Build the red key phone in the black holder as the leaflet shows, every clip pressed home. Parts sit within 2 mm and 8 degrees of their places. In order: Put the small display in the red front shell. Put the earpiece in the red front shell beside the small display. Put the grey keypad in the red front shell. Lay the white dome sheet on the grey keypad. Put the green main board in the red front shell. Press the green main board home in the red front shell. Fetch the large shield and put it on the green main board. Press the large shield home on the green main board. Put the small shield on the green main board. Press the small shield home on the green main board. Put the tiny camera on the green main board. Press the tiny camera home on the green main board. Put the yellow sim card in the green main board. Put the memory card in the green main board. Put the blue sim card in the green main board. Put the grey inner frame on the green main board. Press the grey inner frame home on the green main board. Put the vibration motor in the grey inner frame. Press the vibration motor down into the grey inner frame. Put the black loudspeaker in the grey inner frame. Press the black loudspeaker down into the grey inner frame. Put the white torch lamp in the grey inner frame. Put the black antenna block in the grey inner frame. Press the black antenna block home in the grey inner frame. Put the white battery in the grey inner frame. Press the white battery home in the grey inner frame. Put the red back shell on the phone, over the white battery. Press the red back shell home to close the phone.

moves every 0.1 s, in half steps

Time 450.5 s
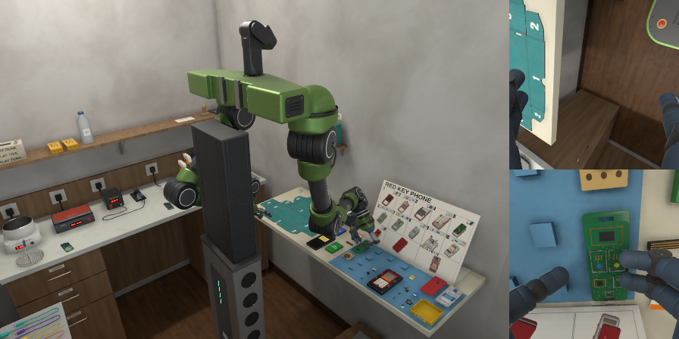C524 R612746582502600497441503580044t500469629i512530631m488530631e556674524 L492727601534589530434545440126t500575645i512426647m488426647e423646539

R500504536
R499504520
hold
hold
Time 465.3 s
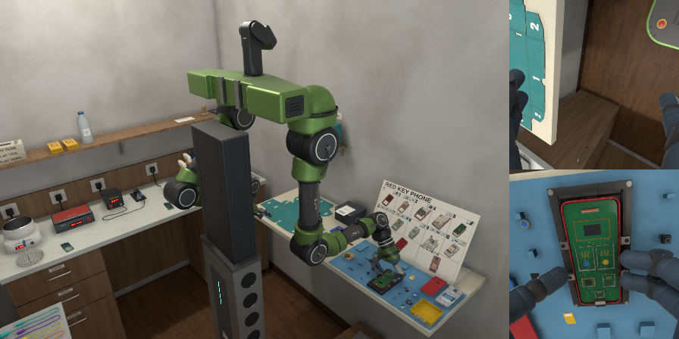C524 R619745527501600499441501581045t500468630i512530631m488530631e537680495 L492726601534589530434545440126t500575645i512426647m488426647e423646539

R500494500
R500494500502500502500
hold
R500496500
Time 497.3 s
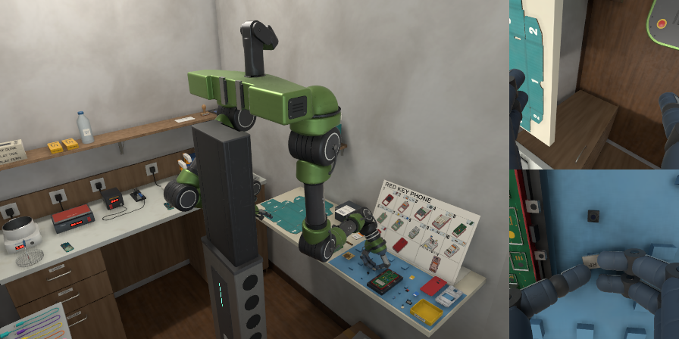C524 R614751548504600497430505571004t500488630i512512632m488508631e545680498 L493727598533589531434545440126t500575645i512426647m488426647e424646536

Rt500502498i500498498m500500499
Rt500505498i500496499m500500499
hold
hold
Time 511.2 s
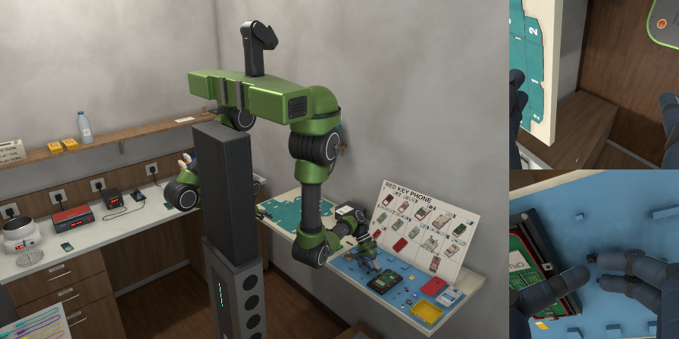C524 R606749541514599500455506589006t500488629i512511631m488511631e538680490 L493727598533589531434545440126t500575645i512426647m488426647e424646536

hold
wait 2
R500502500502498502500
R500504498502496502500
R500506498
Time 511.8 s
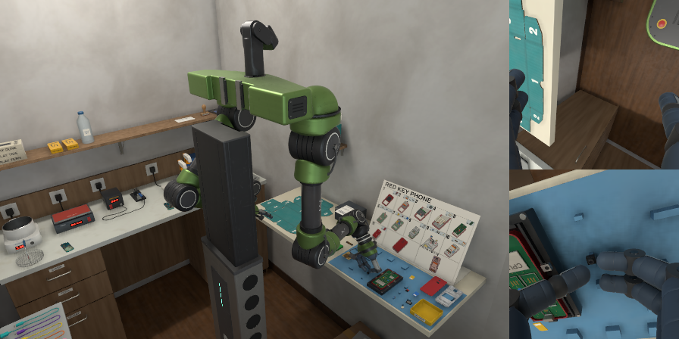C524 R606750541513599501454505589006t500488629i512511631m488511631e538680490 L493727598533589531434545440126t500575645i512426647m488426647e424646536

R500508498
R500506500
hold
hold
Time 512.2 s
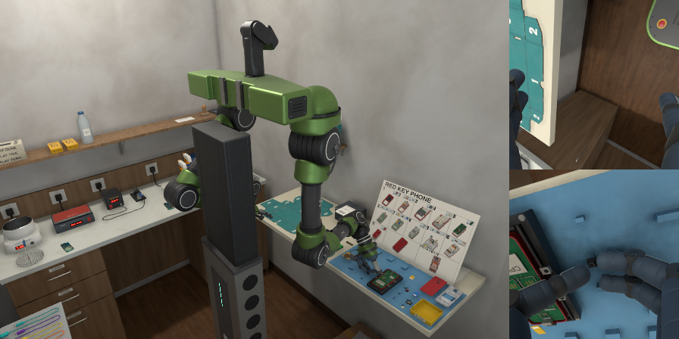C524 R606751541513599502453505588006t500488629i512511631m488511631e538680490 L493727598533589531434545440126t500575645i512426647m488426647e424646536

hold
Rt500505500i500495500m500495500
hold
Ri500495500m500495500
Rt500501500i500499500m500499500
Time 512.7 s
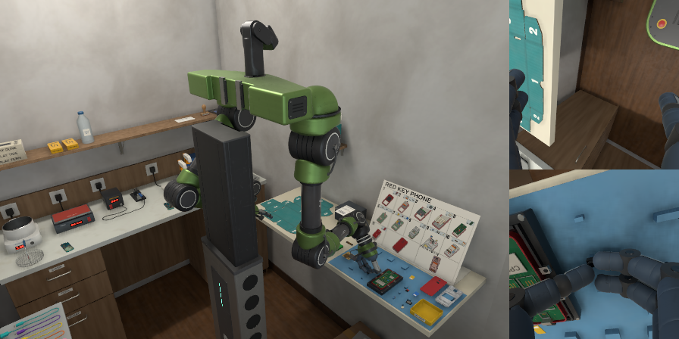C524 R606751541513599502453505588000t500492630i512508631m488507631e538680490 L493727598533589531434545440126t500575645i512426647m488426647e424646536

Rt500502498i500498498m500499499
hold
R500498500t500503498i500496498m500498499
R500496500
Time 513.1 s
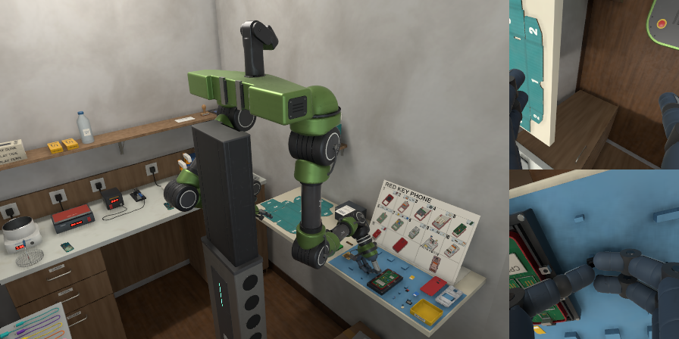C524 R606751541513599502453505588000t500492629i512508631m488506630e538680490 L493727598533589531434545440126t500575645i512426647m488426647e424646536

R500490500
R500486500
R500486500
hold
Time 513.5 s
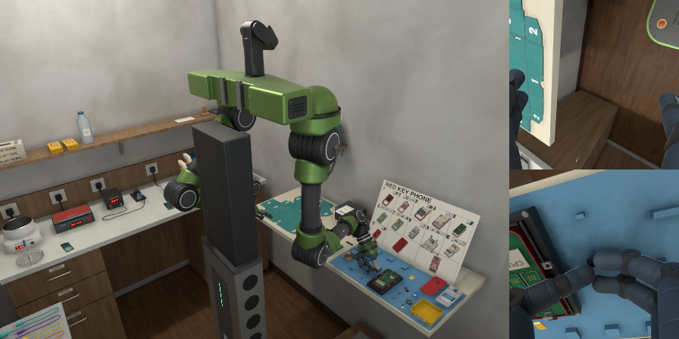C524 R606749541513599502453505588000t500492629i512508631m488505630e538680490 L493727598533589531434545440126t500575645i512426647m488426647e424646536

hold
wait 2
R512494495500502500500
R529488492
R553484485500506500500
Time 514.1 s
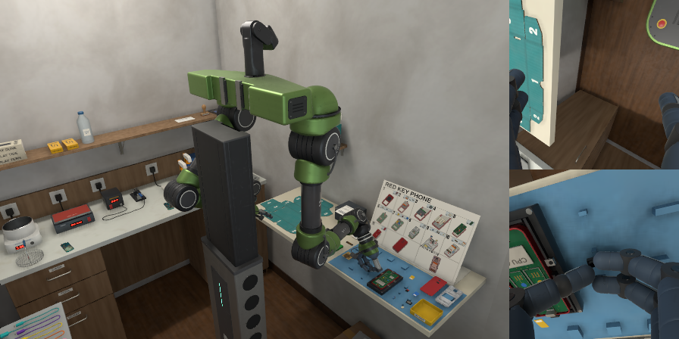C524 R608748541513599501454505589000t500492629i512508631m488505630e538680491 L493727598534589531434545440126t500575645i512426647m488426647e424646536

R573484480500506500500
R586488475500508500500
R590492473498508500500
R577496476498508498500
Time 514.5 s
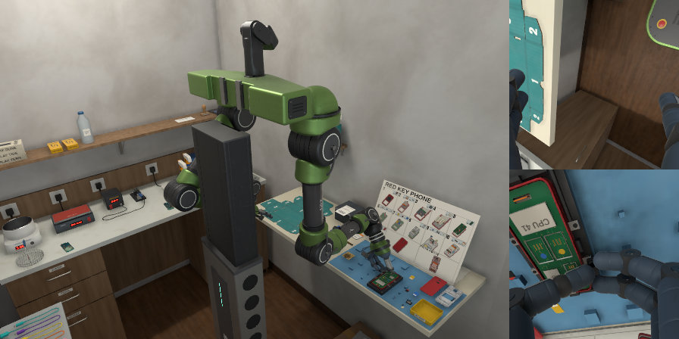C524 R619746538512599501457504590000t500492629i512508631m488505630e542680495 L493727598534589531434545440126t500575645i512426647m488426647e424646536

R563498482
R543502486500504498500
R529506492
R514506495500502500500
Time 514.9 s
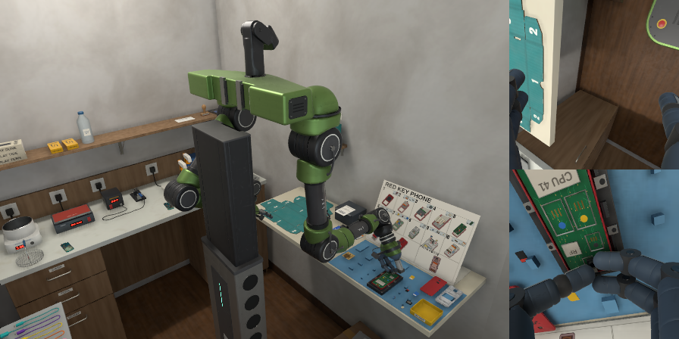C524 R628746535513599500459505591000t500492629i512508631m488505630e546680498 L493727598533589531434545440126t500575645i512426647m488426647e424646536

hold
hold
hold
R500500500
R500502500
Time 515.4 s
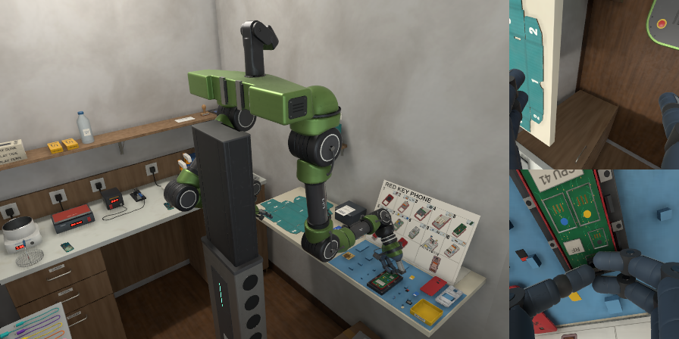C524 R629747535513599500460505592000t500492629i512508631m488505630e547680499 L493727598533589531434545440126t500575645i512426647m488426647e424646536

hold
R500502500t500502500i500496498
Rt500501500i500499499
Rt500499500i500501500m500501500
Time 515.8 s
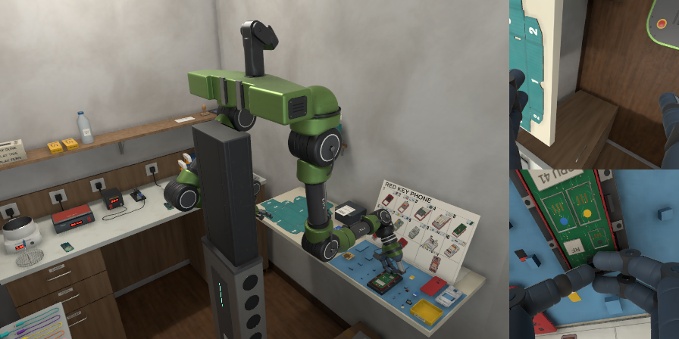C524 R629747535513599500460505592000t500492630i512508631m488505630e547680499 L493727598533589531434545440126t500575645i512426647m488426647e424646536

Rt500498499i500503500m500503500
Rt500496499i500504500
Rt500497500i500503500m500504501
Ri500501500m500504501
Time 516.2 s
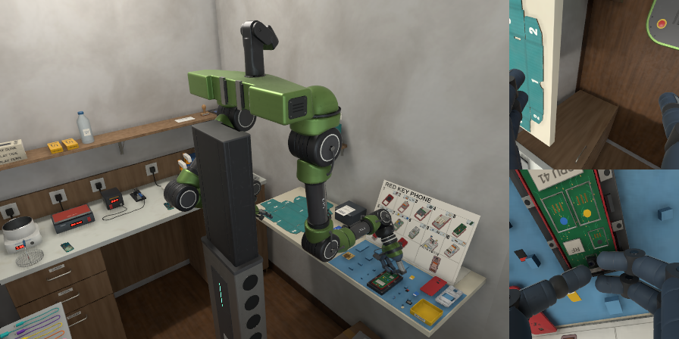C524 R629747535513599500460505592004t500489629i512512631m488508630e547680499 L493727598533589531434545440126t500575645i512426647m488426647e424646536

hold
Ri500499499
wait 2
R500496500
R498492500t500495500i500504500m500504500
R494488506505500510500
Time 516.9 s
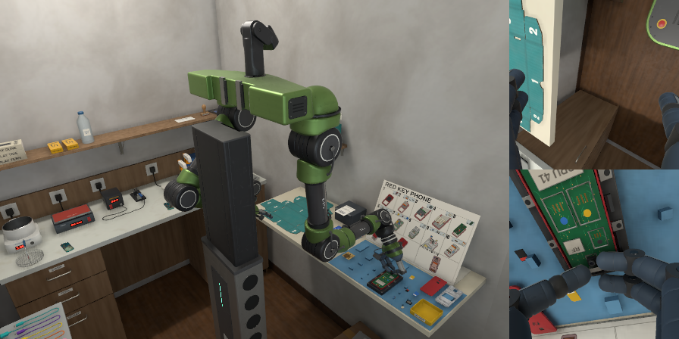C524 R629747535513599500460505592006t500488629i512511631m488511631e547680499 L493727598533589531434545440126t500575645i512426647m488426647e424646536

R489486511511500521500
R487492513514500527500m500502500
R487498513514500527500
R491504510509500521500
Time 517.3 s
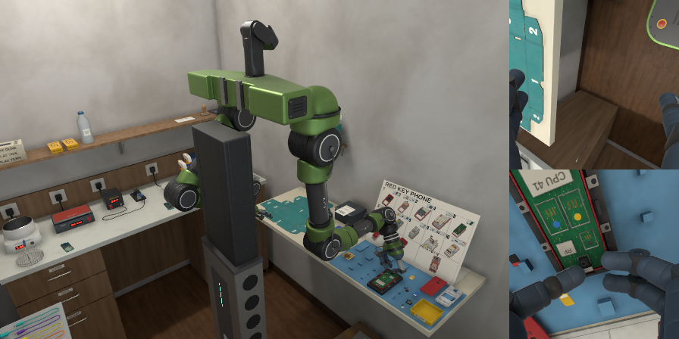C524 R627746537502600506460495592014t500484629i512515631m488515631e549679500 L493727598533589531434545440126t500575645i512426647m488426647e424646536

R496508506
R498512502
R498516500
R498516500
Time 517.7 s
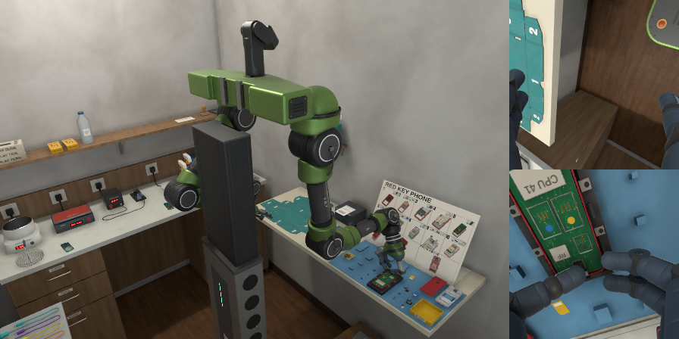C524 R626747538497600508460491591013t500484628i512515631m488515631e551679501 L493727598533589531434545440126t500575645i512426647m488426647e424646536

R498518500t500500502
hold
Rt500498504
hold
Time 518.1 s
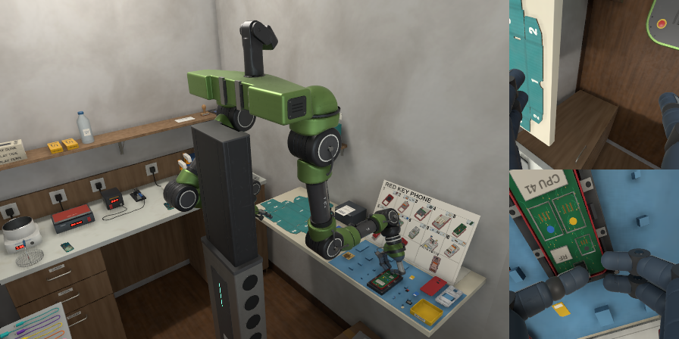C524 R626748537497600508460492591011t500487627i512515631m488515631e551679501 L493727598534589531434545440126t500575645i512426647m488426647e424646536

Rt500496505
Rt500495505
Rt500494506
hold
R498506502t500493506
R498500502t500493506
R498494502t500492506
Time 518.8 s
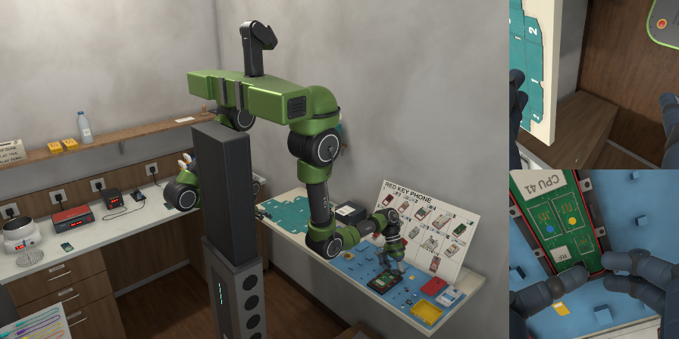C524 R626747538497600508460492591012t500485629i512515631m488515631e551679501 L493727598534589531434545440126t500575645i512426647m488426647e424646536

R500490500502498500500t500493505
R512490497500494500500
R529490492498488498500
R553492489494478498500
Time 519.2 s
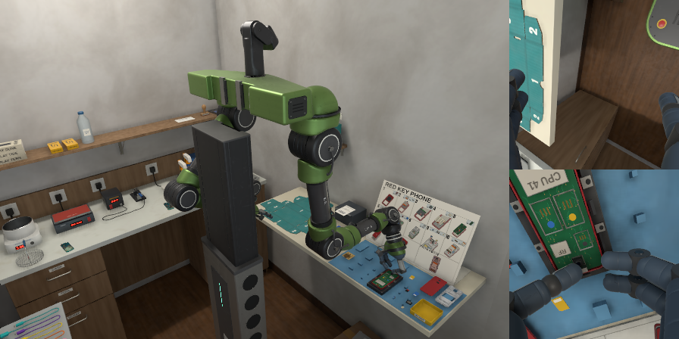C524 R627746538497600508459492591017t500480633i512515631m488515631e551679501 L493727598533589531434545440126t500575645i512426647m488426647e424646536

R571496488490472495500t500503498
R583502487490466493500t500505496
R583506485488466493500
R573510486490470493500
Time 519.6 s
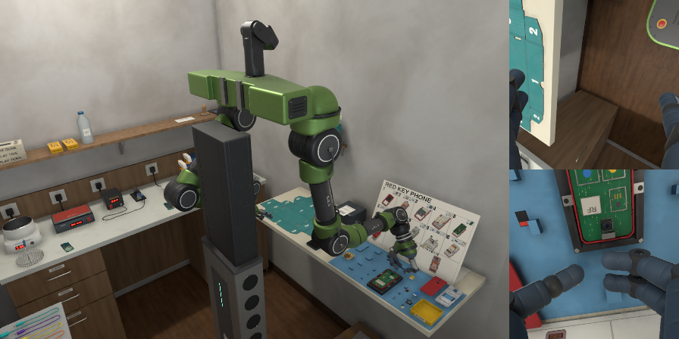C524 R639746536498600502444497583015t500483631i512515631m488515631e557678504 L493727598533589531434545440126t500575645i512426647m488426647e424646536

R559510489492476494500
R539512492496484496500
R526510496498488496500
R512508497
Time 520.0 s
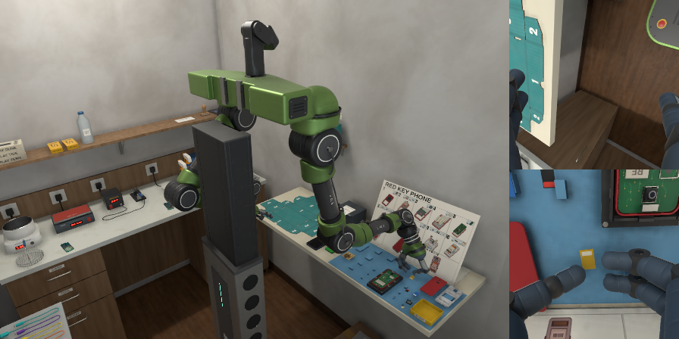C524 R647747534500600499436501577014t500484630i512515631m488515631e562677506 L493727598533589531434545440126t500575645i512426647m488426647e424646536

hold
hold
R500500500
hold
hold
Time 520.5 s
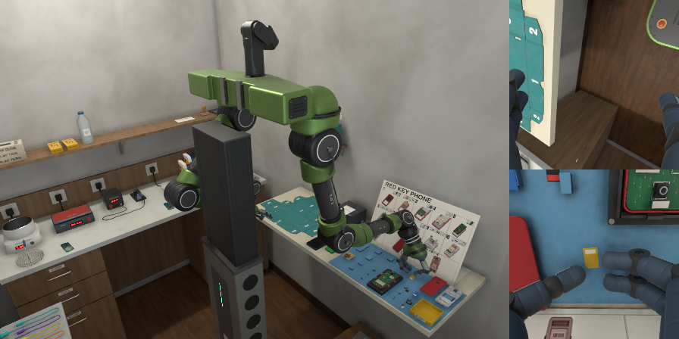C524 R648748534501600499434501575014t500484630i512515631m488515631e562677506 L493727598533589531434545440126t500575645i512426647m488426647e424646536

R500500500500490500500
R500502500500480500500
R500504500500472500500
R498506498500470500500
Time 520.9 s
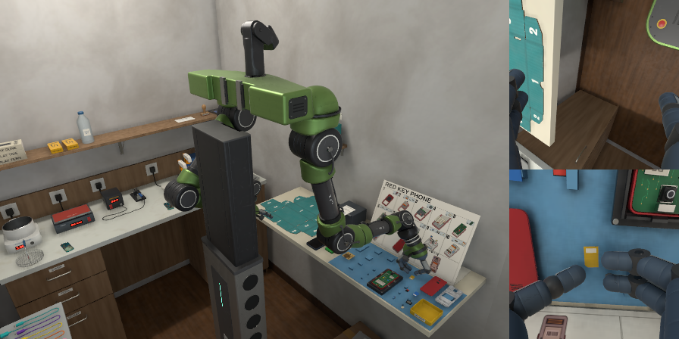C524 R648748534501600499429501570014t500484630i512515631m488515631e561677505 L493727598533589531434545440126t500575645i512426647m488426647e424646536

R498512498500476500500
R498518498
R498520500
R498520500
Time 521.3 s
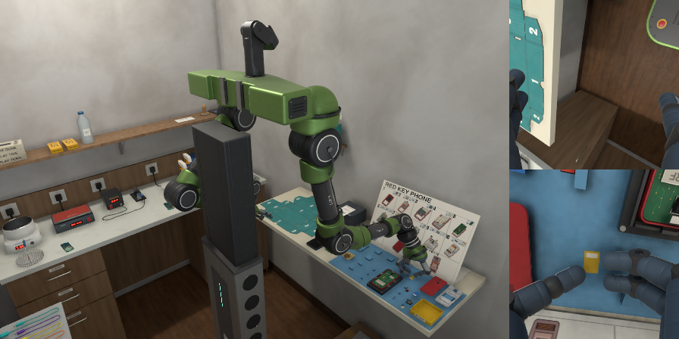C524 R648751534501600499422501563014t500484630i512515631m488515631e560677505 L493727598533589531434545440126t500575645i512426647m488426647e424646536

R500514500
R500510500
hold
hold
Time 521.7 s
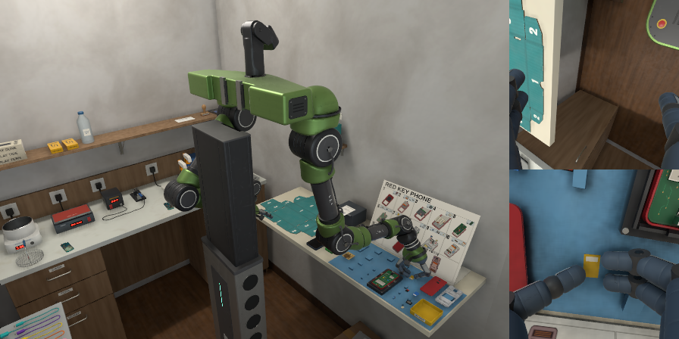C524 R648753534501600499422501563014t500484630i512515631m488515631e560677505 L493727598533589531434545440126t500575645i512426647m488426647e424646536

R498500500
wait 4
R498498500
hold
hold
R498504500
R498510500500498498500
R498512500
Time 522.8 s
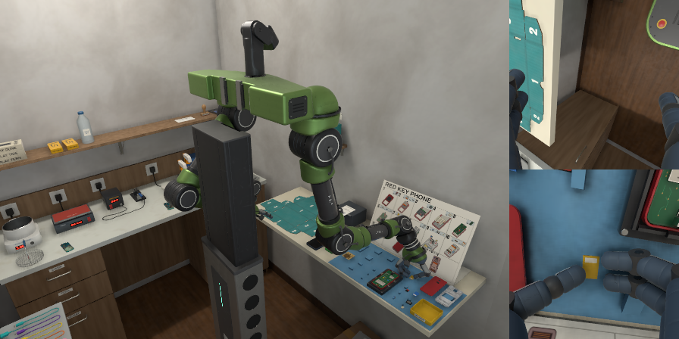C524 R648753534501600499422501562014t500484630i512515631m488515631e560677505 L493727598533589531434545440126t500575645i512426647m488426647e424646536

R498510500
R498508500500498500500
Rt500499501
Ri500501500
hold
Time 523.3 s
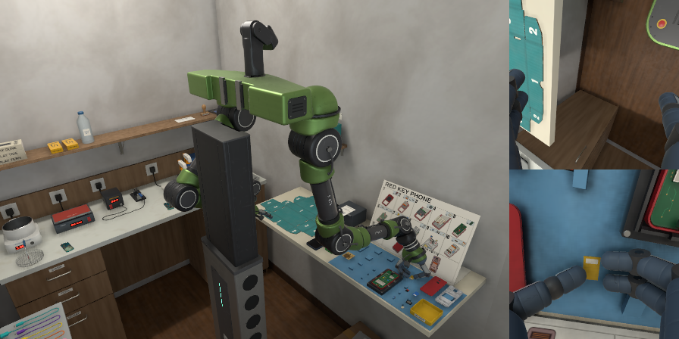C524 R648754534502600499421502562013t500484628i512515630m488515630e560677505 L493727598534589531434545440126t500575645i512426647m488426647e424646536

hold
Rt500504501i500496500m500495500
hold
Ri500495500
R496508502500500502500t500504500i500495500m500495500
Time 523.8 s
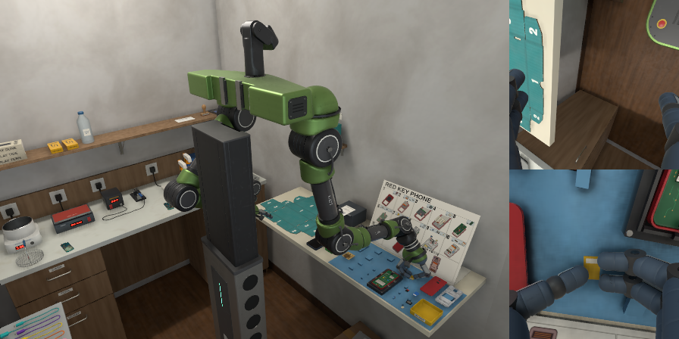C524 R648754534502600499421503562008t500486629i512512630m488511630e560677505 L493727598534589531434545440126t500575645i512426647m488426647e424646536

Rt500504500i500495500m500495500
Ri500495500m500495500
Rt500499501i500495500m500496500
Rt500501500i500501500m500501500
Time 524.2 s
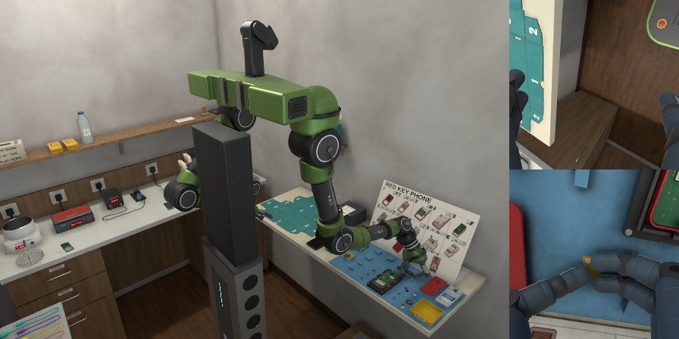C524 R648754534502600499421502562000t500488629i512505630m488505630e560677505 L493727598533589531434545440126t500575645i512426647m488426647e424646536

Rt500501499i500501499m500501499
Rt500503499i500500499m500500499
Ri500499500m500499500
hold
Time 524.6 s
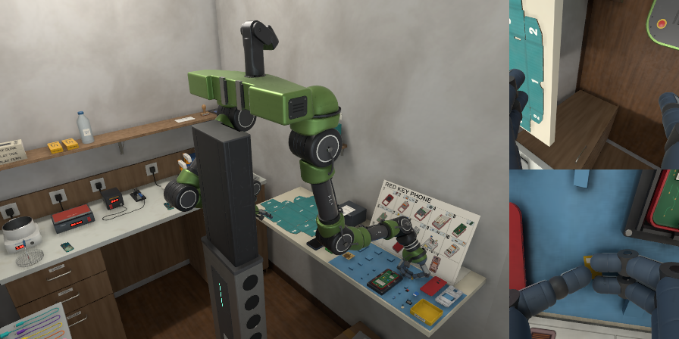C524 R648754534502600499421502561000t500489628i512505629m488505629e560677505 L493727598533589531434545440126t500575645i512426647m488426647e424646536

R496502502
R496494502
R496488500
R498480500
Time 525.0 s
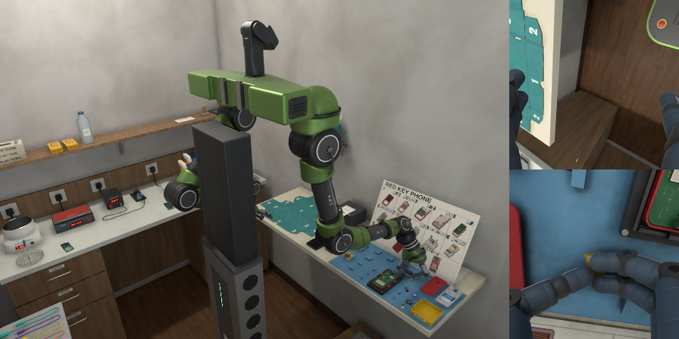C524 R648753534501600499421502561000t500491628i512505629m488505630e560677505 L493727598533589531434545440126t500575645i512426647m488426647e424646536

R498480500t500501500m500499500
hold
hold
hold
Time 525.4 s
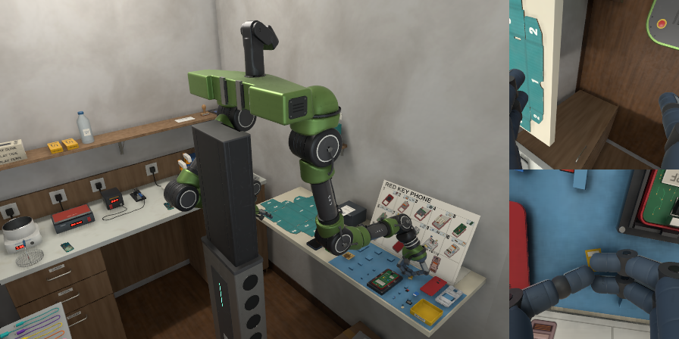C524 R648751534501600499421502561000t500491628i512505630m488504630e559677504 L493727598533589531434545440126t500575645i512426647m488426647e424646536

Ri500499500
hold
Rt500498501i500503501m500503501
Rt500494502i500508501m500509501
Rt500492502i500510501m500511501
Rt500494501
hold
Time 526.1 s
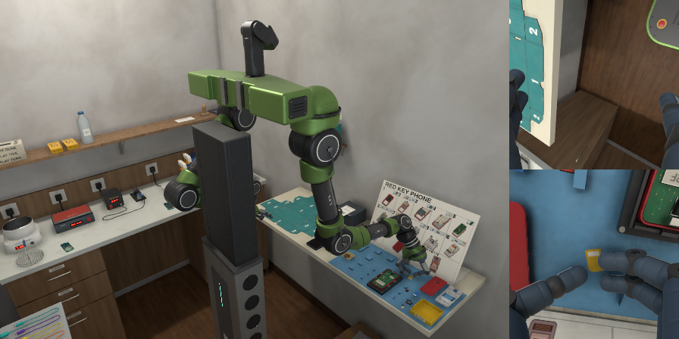C524 R648751534501600499421502561011t500485629i512513631m488513630e559677504 L493727598533589531434545440126t500575645i512426647m488426647e424646536

Ri500502500
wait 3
R498494500
R498488500500502500500m500499500
R500480500500510500500t500501500
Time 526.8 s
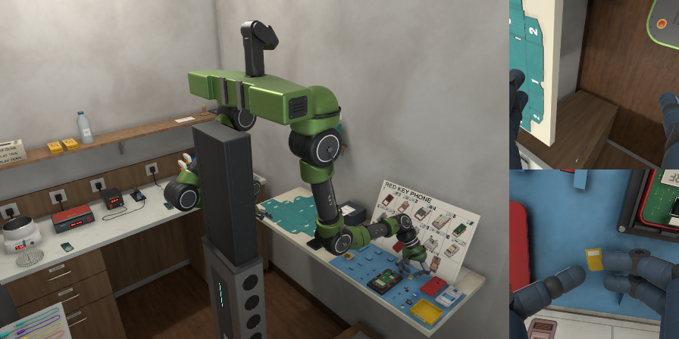C524 R648751534501600499421502562014t500484629i512515631m488515631e559677504 L493727598533589531434545440126t500575645i512426647m488426647e424646536

R500478500500518500500
R502482498500526500500
R502490498500530500500
hold
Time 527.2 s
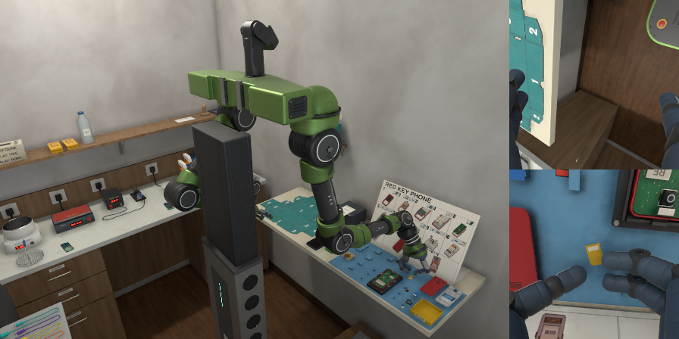C524 R648748534501600499428502570013t500485629i512515631m488514631e561677505 L493727598533589531434545440126t500575645i512426647m488426647e424646536

R500498500500514500500
R498500500
hold
hold
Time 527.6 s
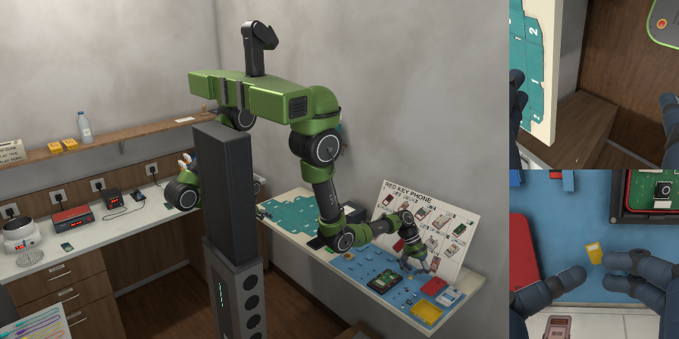C524 R648748534501600499433502574013t500485629i512515631m488514631e562677506 L493727598533589531434545440126t500575645i512426647m488426647e424646536

hold
R496500500500488500500
R494502500500476500500
R490504499500464500500
R490506499500462500500
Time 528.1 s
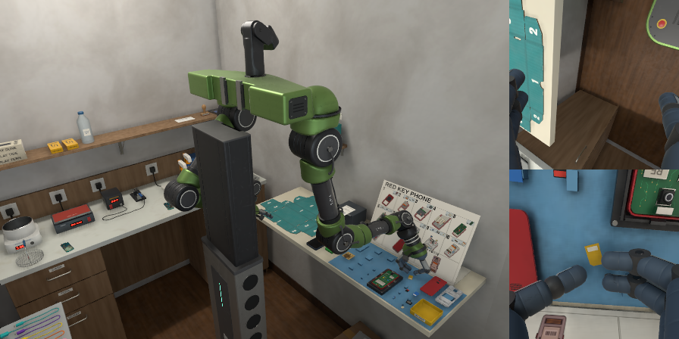C524 R647748534501600499426502568013t500485629i512515631m488514631e560677505 L493727598533589531434545440126t500575645i512426647m488426647e424646536

R492510500500470500500
R494516500
R496520500
R498520500
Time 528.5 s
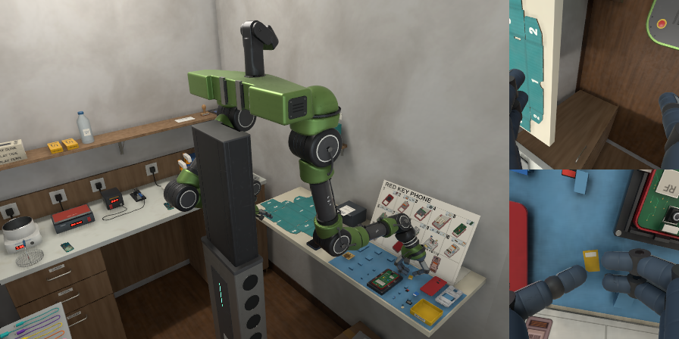C524 R646750534501600499419501558013t500485629i512515631m488514631e558678504 L493727598533589531434545440126t500575645i512426647m488426647e424646536

R500516500
R500512500
hold
hold
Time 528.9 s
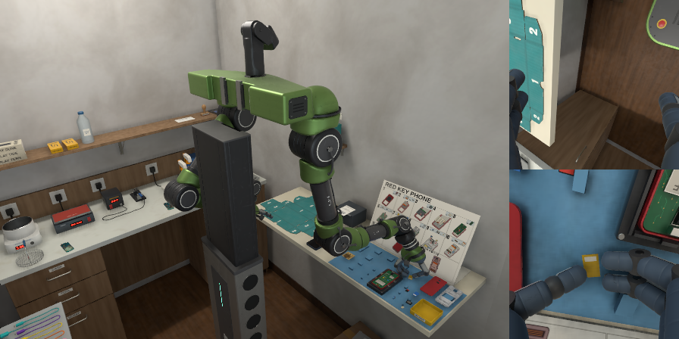C524 R647753534501600499418501558013t500485629i512515631m488514631e558678504 L493727598533589531434545440126t500575645i512426647m488426647e424646536

R498500500
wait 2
R498504500500498500500
R498510500
R498512500500496498500
